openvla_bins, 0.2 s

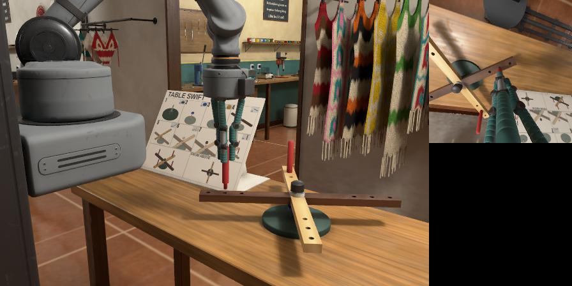R 26 29 865, 0 97 24, -97 6 -23, 14. Base. Camera 400, -1 -97 -24

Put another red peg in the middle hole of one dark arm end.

127 134 131 128 128 127 1 128 128 128
